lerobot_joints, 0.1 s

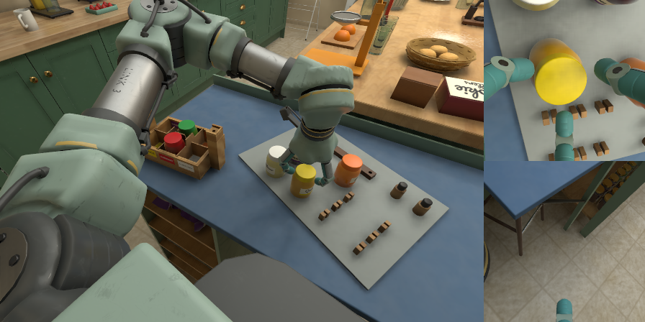R joints 131 26 99 126 24 129 54, 289 -437 198, 64 52 -56, 54 -83 -15, 142, tips 0 -82 147, 71 41 147, -71 41 147. L joints 106 37 -107 118 -125 93 64, 485 159 100, 25 4 -97, 95 16 25, 59, tips 0 37 146, 32 -19 146, -33 -19 147. Torso joints 285. Base. Head 38 46. Camera 88 48 521, 55 43 -72, 61 -79 0
{"right_j1.pos": 131.5, "right_j2.pos": 26.2, "right_j3.pos": 99.5, "right_j4.pos": 125.7, "right_j5.pos": 24.2, "right_j6.pos": 129.1, "right_j7.pos": 54.0, "right_grip.pos": 100, "right_thumb_x.pos": 0.0, "right_thumb_y.pos": -81.8, "right_thumb_z.pos": 146.7, "right_index_x.pos": 70.7, "right_index_y.pos": 40.8, "right_index_z.pos": 146.7, "right_middle_x.pos": -70.7, "right_middle_y.pos": 40.8, "right_middle_z.pos": 146.7, "left_j1.pos": 106.0, "left_j2.pos": 36.6, "left_j3.pos": -107.3, "left_j4.pos": 118.4, "left_j5.pos": -125.0, "left_j6.pos": 92.5, "left_j7.pos": 64.2, "left_grip.pos": 41, "left_thumb_x.pos": 0.0, "left_thumb_y.pos": 37.0, "left_thumb_z.pos": 146.5, "left_index_x.pos": 32.2, "left_index_y.pos": -18.7, "left_index_z.pos": 146.5, "left_middle_x.pos": -32.8, "left_middle_y.pos": -18.9, "left_middle_z.pos": 147.0, "t1.pos": 285.1, "forward.pos": 0.0, "left.pos": 0.0, "turn_left.pos": 0.0, "pan.pos": 37.8, "tilt.pos": 46.0}

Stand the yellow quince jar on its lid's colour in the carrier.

{"right_j1.pos": 131.5, "right_j2.pos": 26.2, "right_j3.pos": 99.4, "right_j4.pos": 125.7, "right_j5.pos": 24.2, "right_j6.pos": 129.1, "right_j7.pos": 54.0, "right_grip.pos": 100, "right_thumb_x.pos": 0.0, "right_thumb_y.pos": -81.8, "right_thumb_z.pos": 146.7, "right_index_x.pos": 70.7, "right_index_y.pos": 40.8, "right_index_z.pos": 146.8, "right_middle_x.pos": -70.7, "right_middle_y.pos": 40.8, "right_middle_z.pos": 146.8, "left_j1.pos": 104.0, "left_j2.pos": 36.5, "left_j3.pos": -108.0, "left_j4.pos": 118.5, "left_j5.pos": -127.0, "left_j6.pos": 91.4, "left_j7.pos": 65.5, "left_grip.pos": 41, "left_thumb_x.pos": 0.0, "left_thumb_y.pos": 36.9, "left_thumb_z.pos": 146.4, "left_index_x.pos": 31.7, "left_index_y.pos": -18.4, "left_index_z.pos": 146.4, "left_middle_x.pos": -33.1, "left_middle_y.pos": -19.3, "left_middle_z.pos": 147.0, "t1.pos": 285.1, "forward.pos": 0.1, "left.pos": 0.2, "turn_left.pos": 0.0, "pan.pos": 37.7, "tilt.pos": 46.0}
